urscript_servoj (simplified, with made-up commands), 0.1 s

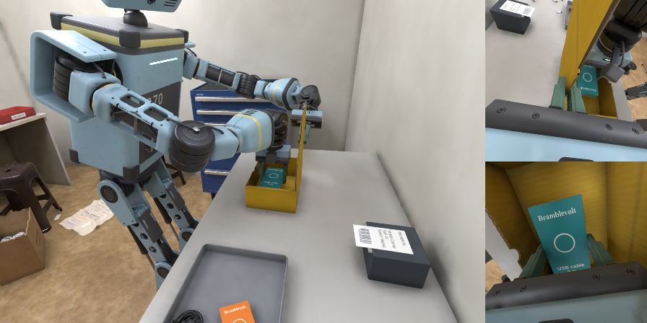R joints 76 10 -78 78 62 -89 -24, 480 -13 58, 0 1 -100, 100 -2 0, 67. L joints 76 28 -62 62 117 -71 -76, 570 89 167, -8 -84 -54, -100 8 2, 6. Torso joints 489. Base. Camera 595 -809 518, -24 87 -44, 97 25 -5
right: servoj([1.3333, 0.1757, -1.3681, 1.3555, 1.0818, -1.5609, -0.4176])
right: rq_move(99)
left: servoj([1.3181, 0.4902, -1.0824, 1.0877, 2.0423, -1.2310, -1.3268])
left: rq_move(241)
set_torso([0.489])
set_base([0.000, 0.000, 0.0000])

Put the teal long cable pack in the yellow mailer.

right: servoj([1.2944, 0.1584, -1.3882, 1.2934, 1.0474, -1.5026, -0.4507])
right: rq_move(107)
left: servoj([1.3181, 0.4890, -1.0829, 1.0851, 2.0422, -1.2323, -1.3270])
left: rq_move(255)
set_base([0.000, 0.000, 0.0001])
